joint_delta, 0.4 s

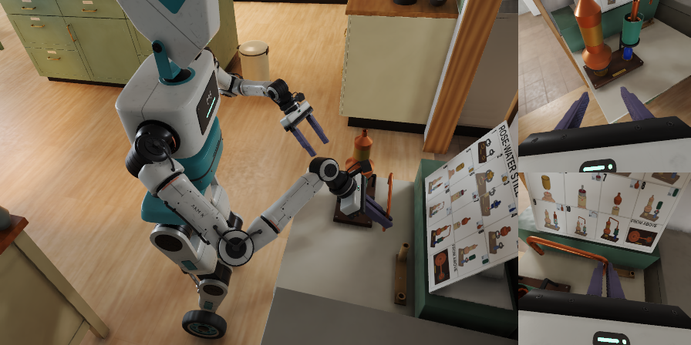R joints 52 29 -52 94 -158 78 51, 664 -181 188, 71 -4 -70, -6 -100 0, 9. L joints 3 44 -16 130 -141 67 10, 463 192 135, 60 -35 -72, -50 -87 0, 76. Torso joints 388. Base. Camera 472 -871 1050, -16 70 -70, 99 15 -8

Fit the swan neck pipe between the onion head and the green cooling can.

R624453407545555614602492 L500500500500500499500500 B500500500
